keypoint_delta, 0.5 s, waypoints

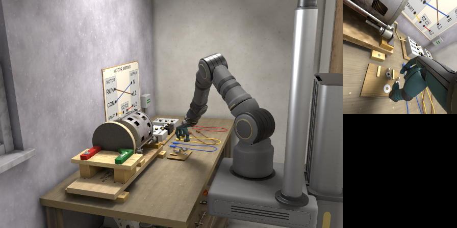R 41 531 1486, 0 100 -1, -59 1 81, 18, tips 14 18 90, 14 61 91, 6 37 62. Base. Camera 612, -1 26 97, 100 2 0

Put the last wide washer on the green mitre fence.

R516536513500501496500500507t500500500i500500500m500500500 B500500500
